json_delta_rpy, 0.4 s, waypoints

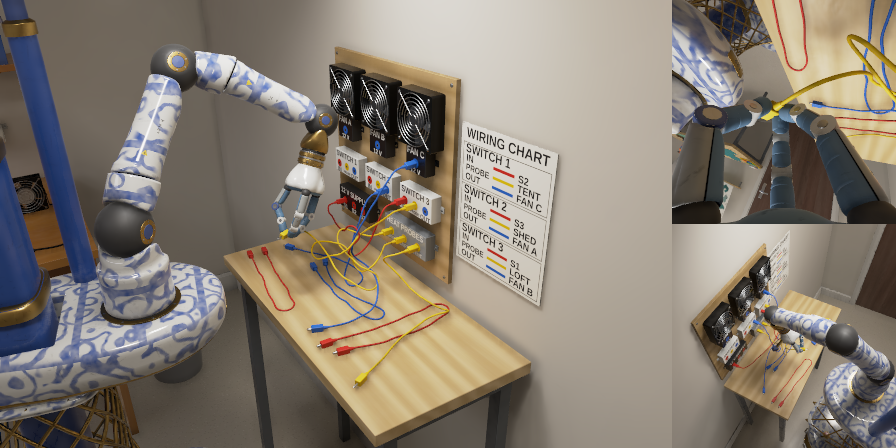R 401 68 169, -38 -27 -88, 77 -62 -14, 5, tips 0 -23 146, 3 1 147, -7 0 149. Base. Camera 179 -1123 771, 23 87 -44, 96 -28 -4

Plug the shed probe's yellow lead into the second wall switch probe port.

{"arm": {"position": {"x": 24.8, "y": 14.0, "z": 15.2}, "rotation": {"roll": 0.9, "pitch": 1.1, "yaw": 26.2}, "grip": 0.21, "thumb": {"thumb_x": 0.0, "thumb_y": 23.4, "thumb_z": -11.1}, "index": {"index_x": -31.2, "index_y": -17.0, "index_z": -28.1}, "middle": {"middle_x": 36.2, "middle_y": -17.0, "middle_z": -31.1}}, "base": {"forward": 0.2, "left": 0.0, "turn_left": 0.0}}
